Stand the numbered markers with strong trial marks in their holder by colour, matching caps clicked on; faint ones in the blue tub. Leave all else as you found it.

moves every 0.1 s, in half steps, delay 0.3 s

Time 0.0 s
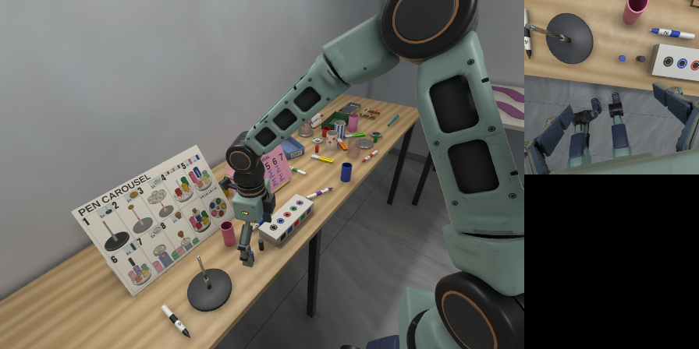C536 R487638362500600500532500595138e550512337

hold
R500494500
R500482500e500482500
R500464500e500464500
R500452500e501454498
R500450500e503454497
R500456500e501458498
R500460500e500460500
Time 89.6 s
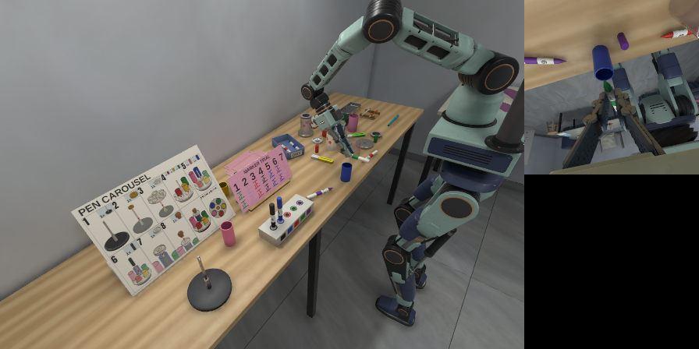C536 R576645474546578457568500573014e581528455

R451462453532510510500
R446460447534510511500
R444462448534512513500e544460411
R444470448533512515500e542472413
R441476444533512515500
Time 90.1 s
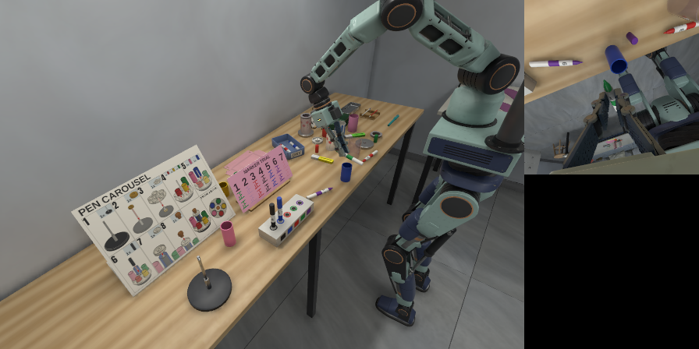C536 R567638465538588472573490568014e587519443

R439482442533512515500
R439488442533512517500
R437496440531514518500
R439500442531514518500e524532418
R437502442531514520500e524542416
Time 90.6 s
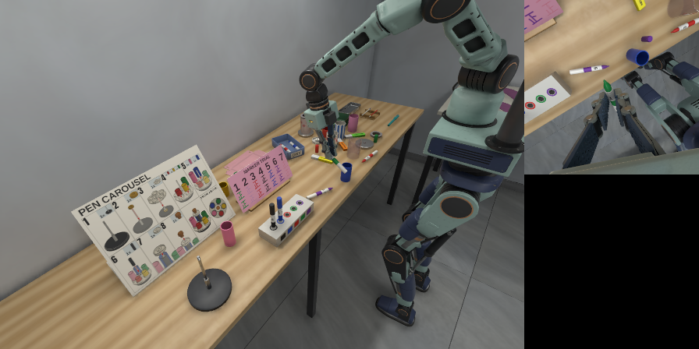C536 R552631450524597498582482555014e598512420

R437502440531512522500e524550418
R439504442529512522500
R439508440530512524500
R439512442530512524500
R439514444528512524500
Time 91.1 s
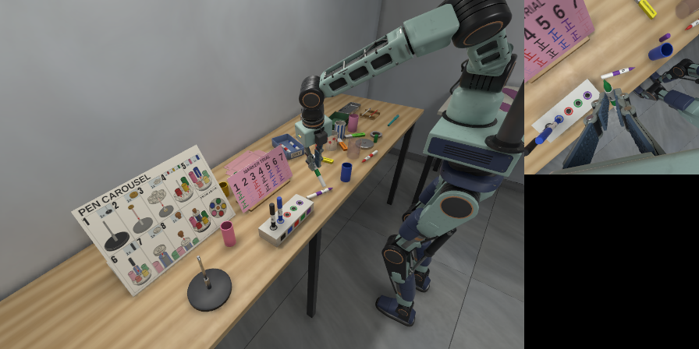C536 R535631434507597525591483538014e604522398

R442522450526510525500
R450530461524510523500
R469536480516506516500
R488532500507502509500
R499518506
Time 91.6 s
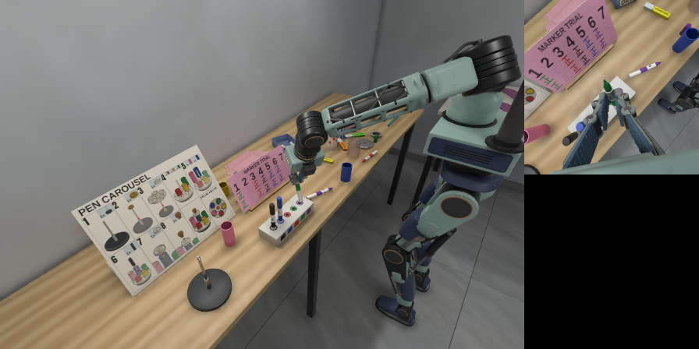C536 R519635419492587549597495525014e607542382

hold
R500500500500500500500
hold
R500500502
R501502504
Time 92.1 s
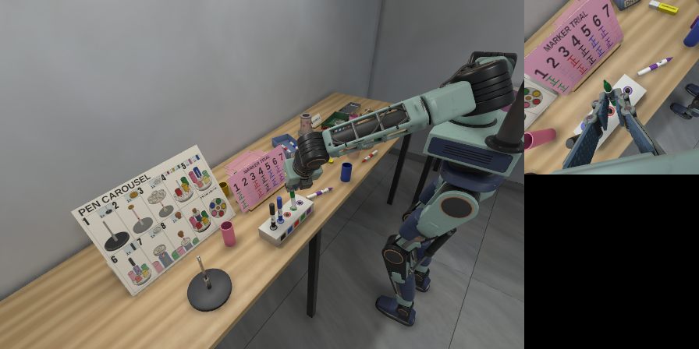C536 R516641419488583554597500523014e607552379

R501506506
R501508508
R501510508500500502500
R501508508
R503508508e503508495
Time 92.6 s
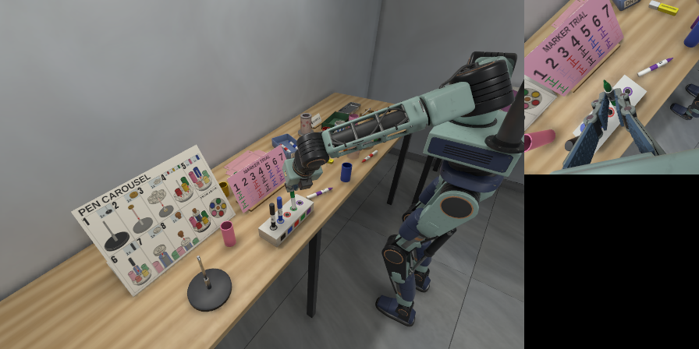C536 R516642419488583554597500522014e607552379

R503508508498500500500
R501508508
R499508508
R501508508
R501508508
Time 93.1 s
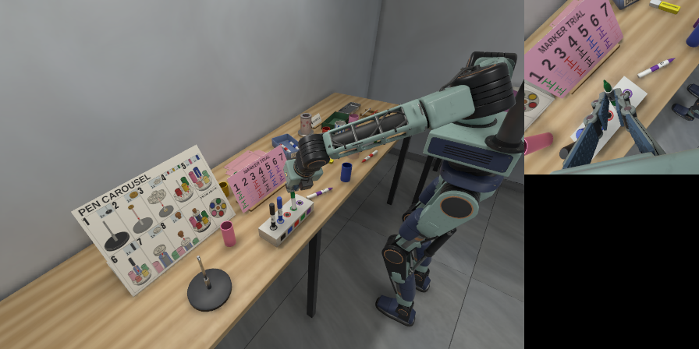C536 R517644422487583554597501523014e608553379

R501508508
R499510508
R499510506
R497510507
R497508507
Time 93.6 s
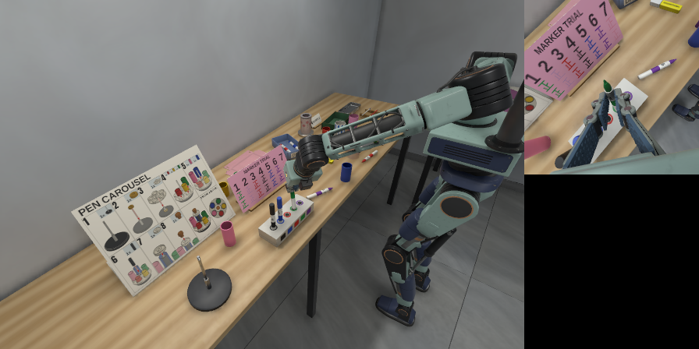C536 R517646424487583554597501522014e607554379

R499508504502500502500
R502506498507500503500
R503504492511500505500
R503504490513500504500
R503504490512500502500
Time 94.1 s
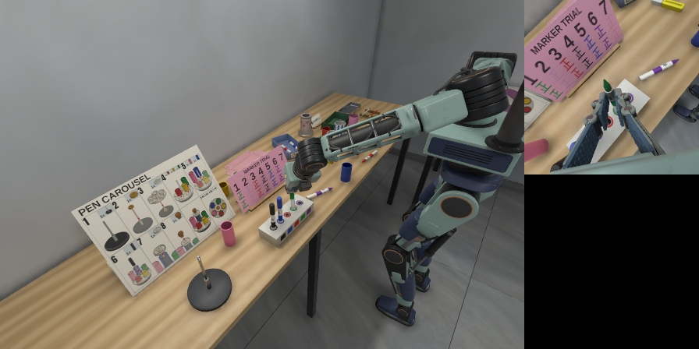C536 R517649425486583554597501522014e606555380

R501504490510500503500
R501504490508500503500
R503504490508500503500
R503504490508500503500
R502506488508500503500
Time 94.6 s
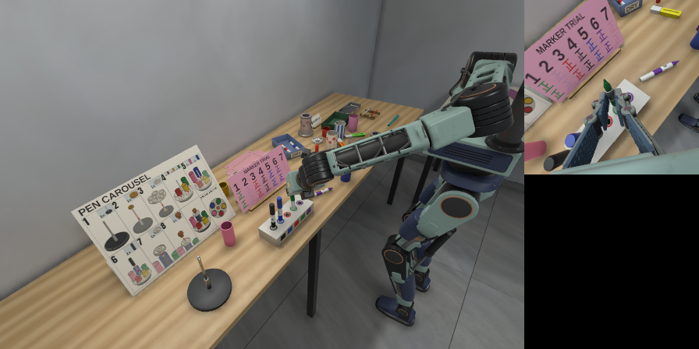C536 R517650423484576563597502522014e609562376

R500506488508500501500
R501508490508500501500
R501508492508500503500
R503508492507500503500
R501508494507500503500
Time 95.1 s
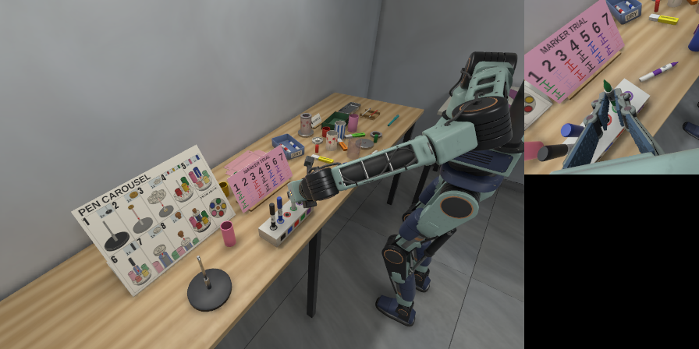C536 R518651420483570570597501522014e611569375

R499512496504500501500
R499512496504500501500
R500510498
R500510498502500500500
R500512498
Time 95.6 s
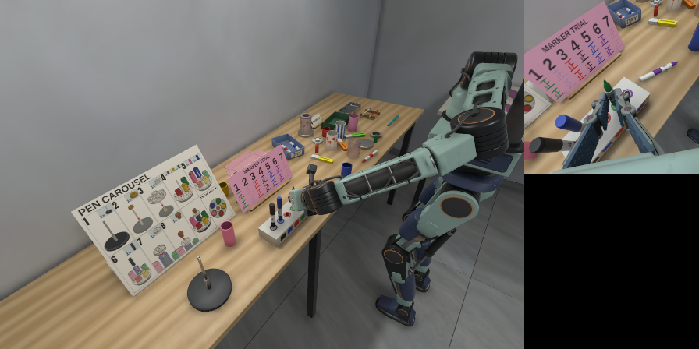C536 R518653418482565574597502522014e612575375

R500512500
R500508500
hold
hold
R500502500500500500510
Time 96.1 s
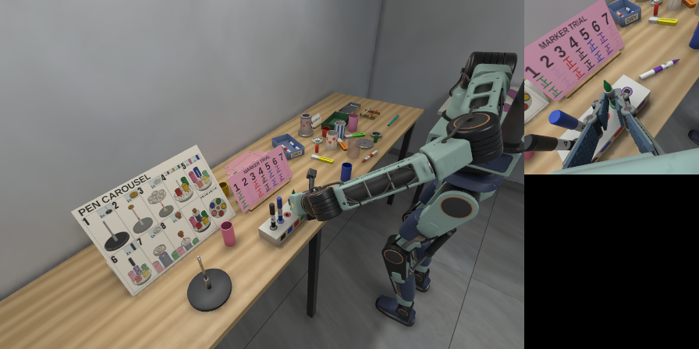C536 R518656418482563575597501522014e611578375

hold
hold
hold
R501496496
R503482481
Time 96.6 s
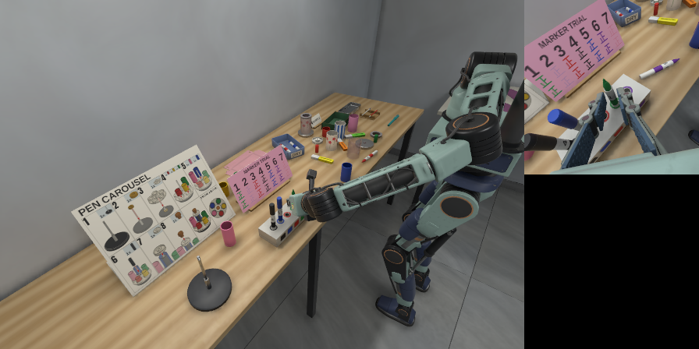C536 R518657418482563575597501522024e611578376

R506464473498500502500
R506450487491506507500
R502446512484512514500
R497454533477516520500e515444490
R497466547475518520500e506440499
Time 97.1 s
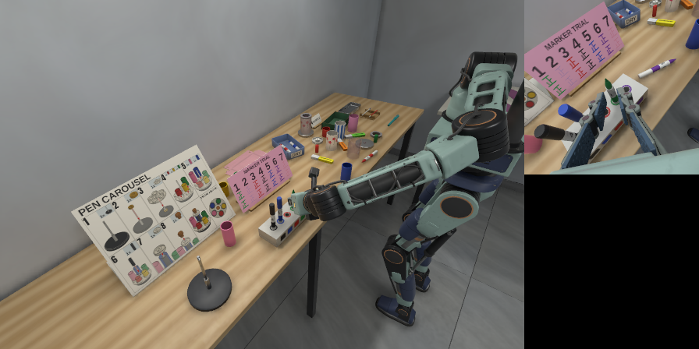C536 R519651414481564574598503522024e613576374

R498470555473520520500e495436507
R500476555472520518500e494438511
R504474554472520518500e494438513
R512478553472522516500e494436517
R518480554474522516500e491432523
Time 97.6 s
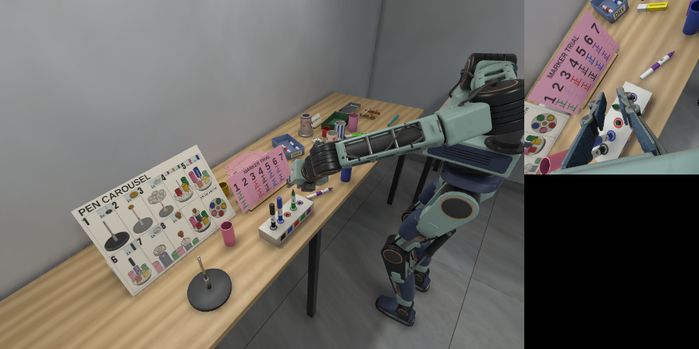C536 R519641425480576561597523503024e615560373

R524484553474524516500e494430527
R530490550474524514500e492432531
R537498545473524512500e493434535
R542506540471524512500e492434540
R546514536471526510500e490436546
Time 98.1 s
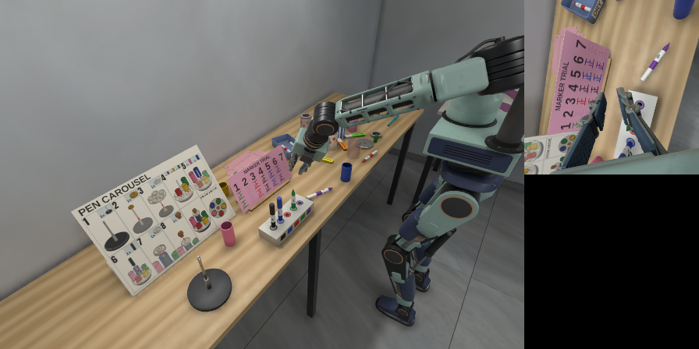C536 R523636439479587544590535475024e613541378

R547518532473526508500e485440553
R548524525473526508500e484444557
R548528521471526508500e481446563
R549532519471526506500e476452572
R549532519472526504500
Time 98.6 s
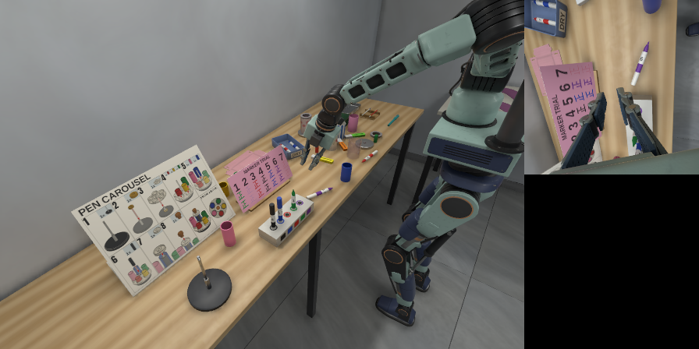C536 R534639449478594526578533446024e611524390

R547532517472526502500
R547534517472526500500
R547536515472526500500
R542536514472526500500
R536534513474524500500
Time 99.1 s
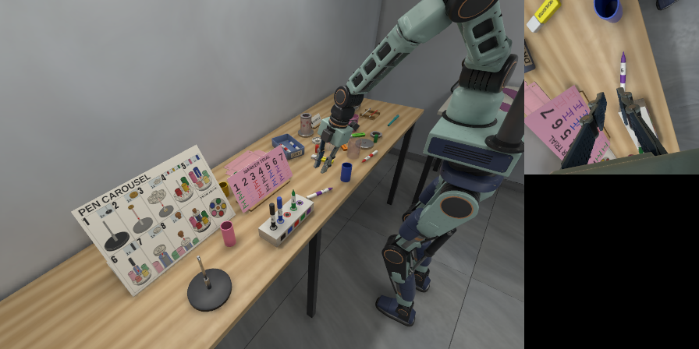C536 R547647454477597506559519422024e604511409

R521532507482516499500
R506526501492508499500
R502514500
R500504500498500500500
hold
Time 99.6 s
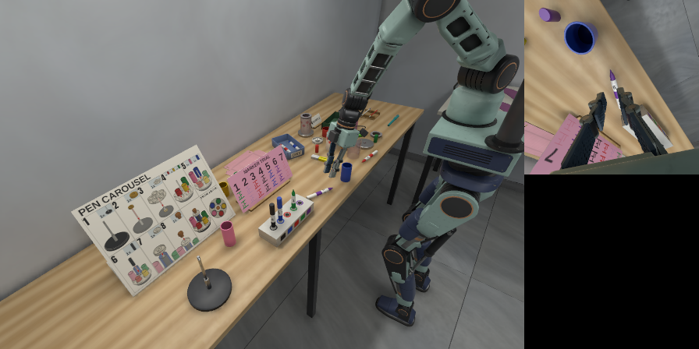C536 R556656457476597490542501409024e596512424

R500500500
R500502498500500500514
R497510496e494512489
R493522495
R491534491
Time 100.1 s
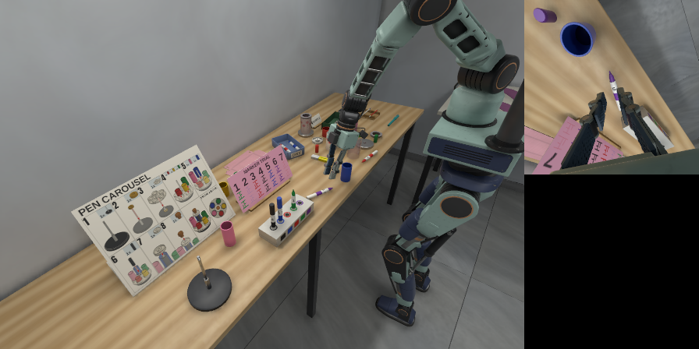C536 R556657457476596489542500409024e594514425

R488540488502498500500
R488544488
R489544492
R493538495
R494528499
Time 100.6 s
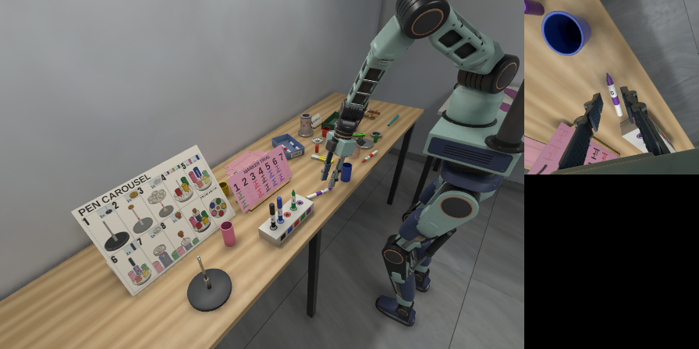C536 R554665455477597489543500410038e590520423

R498520498
R498512498e495514493
Re499508494
hold
R502500502
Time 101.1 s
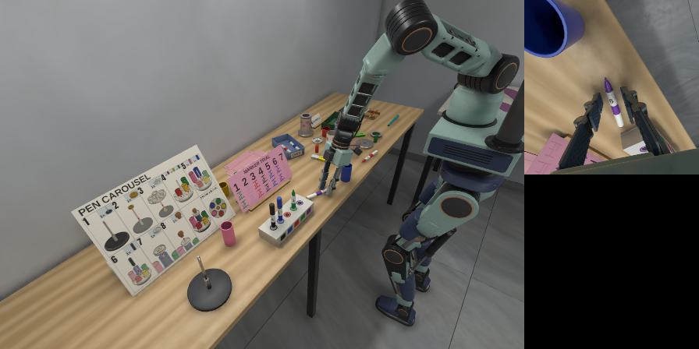C536 R553674454477597489543500410038e586529422

hold
R500500500500500500463
hold
hold
hold
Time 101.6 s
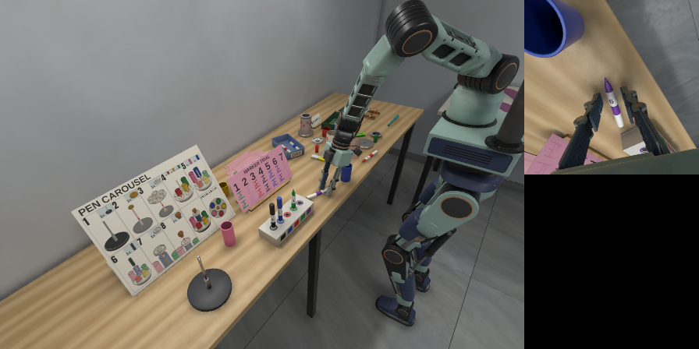C536 R552674454476597489543500410038e586530421

hold
hold
R500496500
R500476500
R500448500
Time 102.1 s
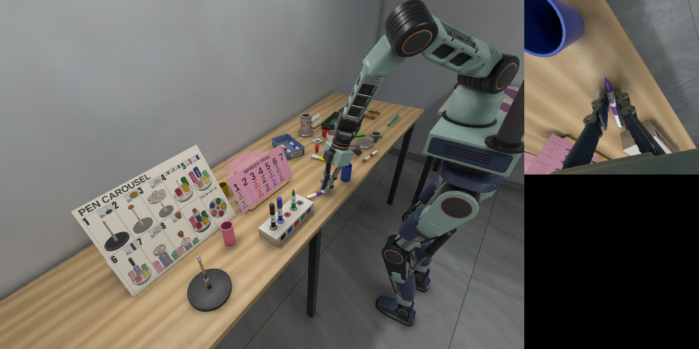C536 R552674454476597489543500410014e586530421

R500418500e542426508
R502398500e558414508
R500390498e568412506
R498396500502498500500e569424502
R496422499507486505500
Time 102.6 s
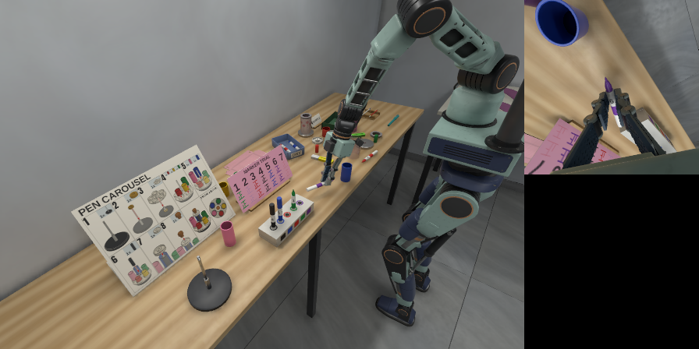C536 R552660454476597489543501410014e591520422

R496446499512474510500
R494456499516468512500
R493458497516468512500
R492458497516468512500
R492458497518468512500
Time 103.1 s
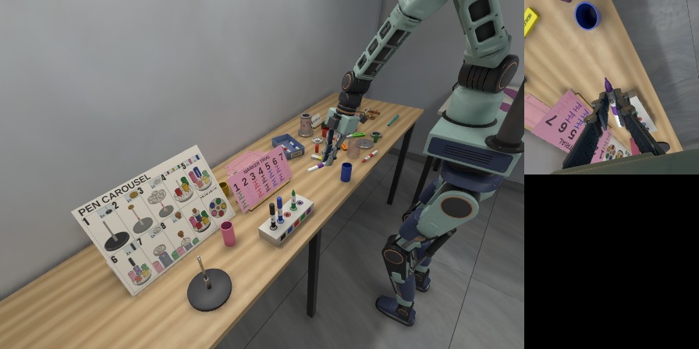C536 R552638454472596492554509416014e607501424

R489458495518468512500
R489460495518470512500e541476504
R487460494520470511500
R485460492520468511500
R480462491520470509500
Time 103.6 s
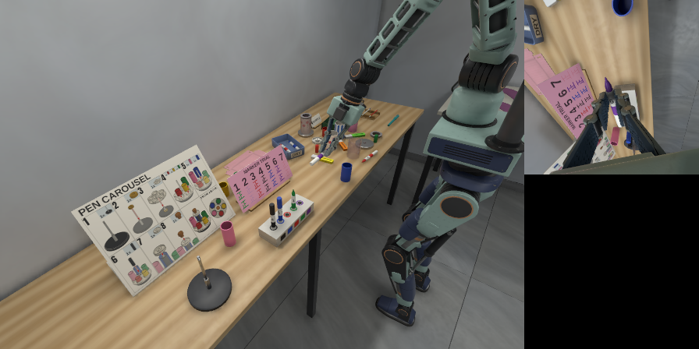C536 R549627453463593498574528439014e619492426

R474466488522470509500
R469470484522470509500
R467474483522470511500
R467480483524472511500
R465482483523472509500
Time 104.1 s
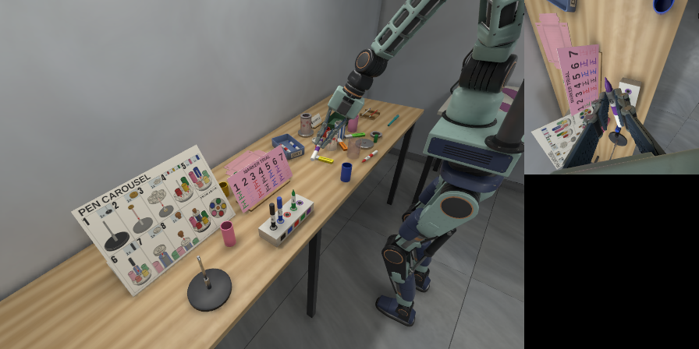C536 R544617450454589503584545469014e628487427

R463486479523472507500
R461490479525472508500e485498522
R463494479525472508500e482498541
R461492479523474509500e478502531
R464500475525474506500e475508512
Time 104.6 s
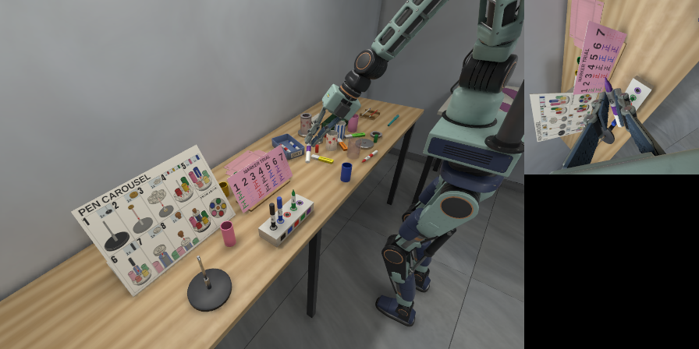C536 R534612445446584509584554503014e629487428

R466508473527474506500
R472516472527474506500
R480524473527474506500
R489532477527474506500
R497536480527476506500
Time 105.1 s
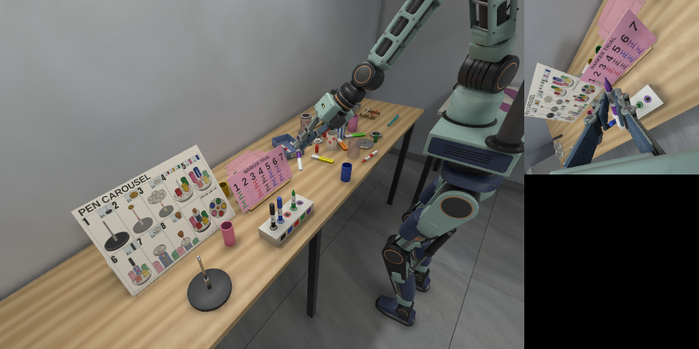C536 R525613439438577514575554537014e623489432

R506538483529476504500
R512538484531476504500
R514540488531478504500
R513540490531480504500
R513540492531480504500
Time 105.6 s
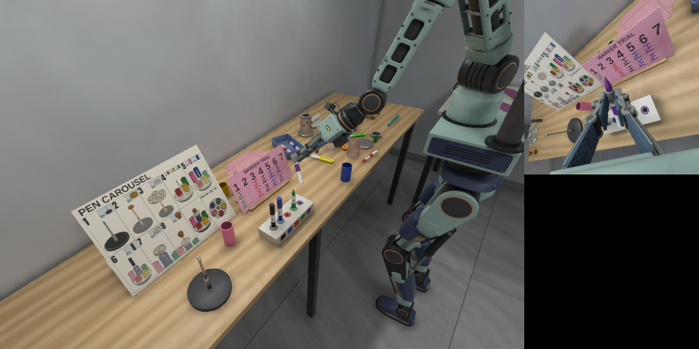C536 R523622433430569518560544567014e614495428

R513538490531480504500
R511538490533480501500
R509540493533480501500
R505540493533482501500
R499538496529484502500
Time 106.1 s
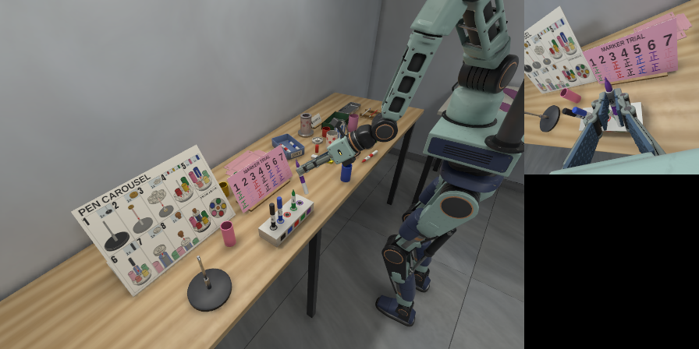C536 R527633430424560523544523587014e606505417

R494530501518490501500
R490522503510494501500
hold
R498502500
hold
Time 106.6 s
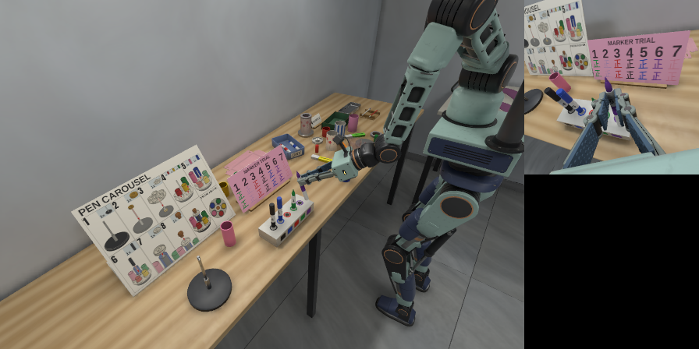C536 R527643429419553526531501595014e601518405

hold
hold
R496502501
R492506499e499508492
R490506499
R490506499
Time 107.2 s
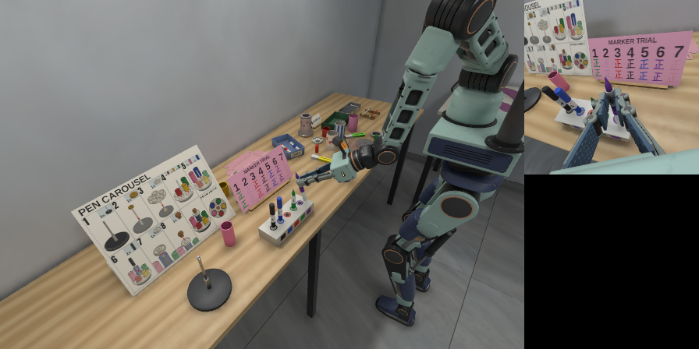C536 R526643430419553526530500595014e600520405

R490506499
R490506499
R492506499
R492506501
R492506503
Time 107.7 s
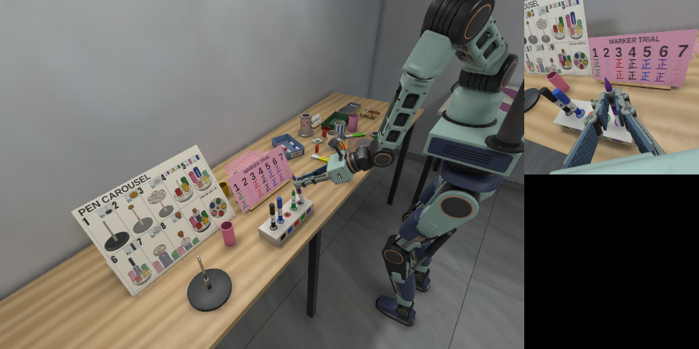C536 R524645429419553526531500595014e599522404

R490506503
R490506503
R492506501
R498506500500500502500
R504506499503500508500
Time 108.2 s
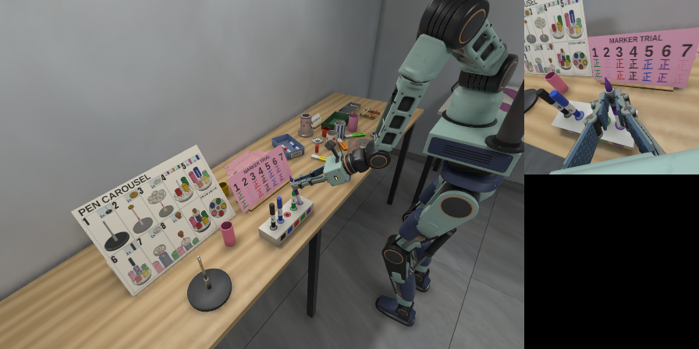C536 R521647430419553526531500595014e598524404

R508506497504500512500
R510506497504500512500
R510502497504500512500
R510502497503500510500
R510504497503500510500
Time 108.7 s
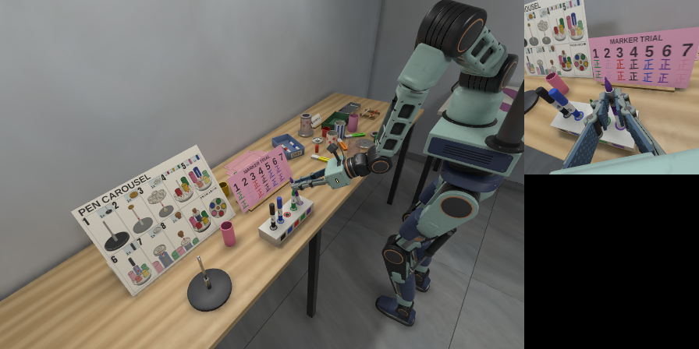C536 R522648430417549527531500595014e597528402

R510506497503500510500
R510506497503500510500
R510506497503500510500
R508506497503500510500
R507508495503500508500
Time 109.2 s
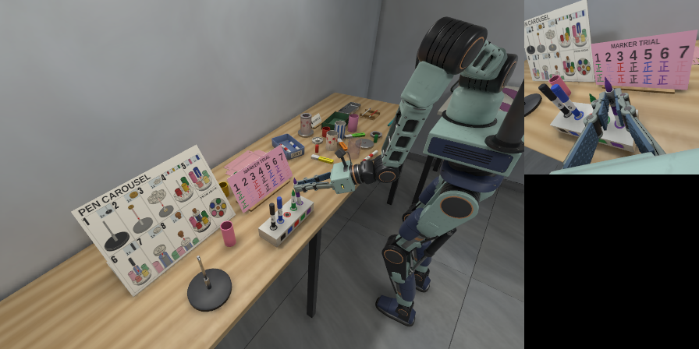C536 R524649429412539528531500595014e597535397

R506508497501500506500
R506510497501500506500
R506510497501500506500
R506510497501500504500
R504510499500500502500
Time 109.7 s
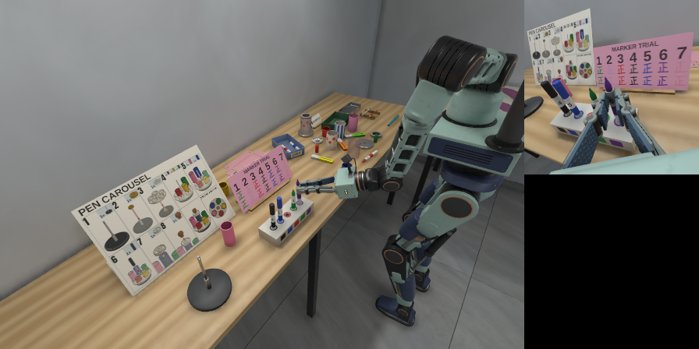C536 R526651428410531529531500595014e597543393

R504512499500500502500
R502512498500500502500
R502510498
R502510500500500500500
R500510500
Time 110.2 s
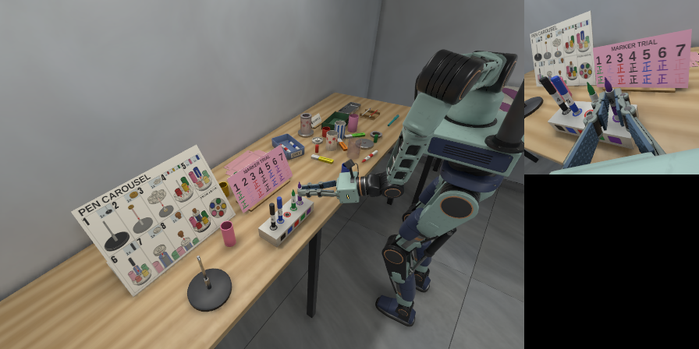C536 R527654428408527530531500595014e596549391

hold
hold
R500504500500498500510
hold
hold
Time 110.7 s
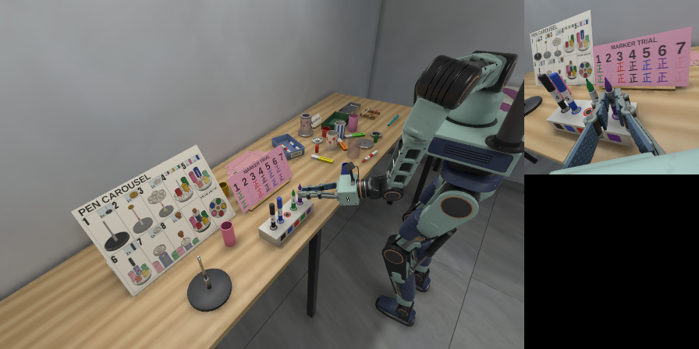C536 R528656428408526530531500595014e596551390

hold
R504496499
R521490493
R538482495499500496500
R535480519504500487500
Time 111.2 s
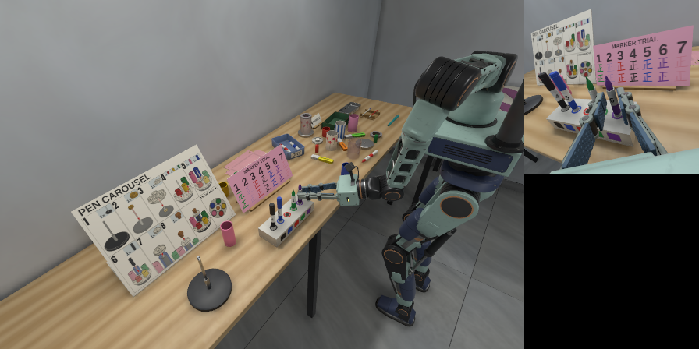C536 R528656428408526529530500595024e596552390

R519484548509500478500
R499492563512500472500
R490498568513500466500
R494502568513498464500
R504502568513498464500
